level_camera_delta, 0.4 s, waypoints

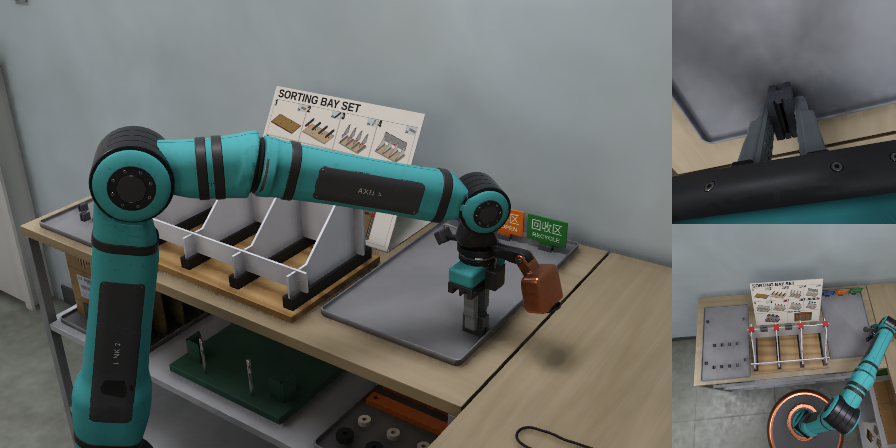R 206 794 1218, 0 100 0, 64 0 77, 21. Base. Camera 827, -2 44 90, 100 5 0

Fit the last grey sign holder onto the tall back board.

R497444503500500500479 B500500500
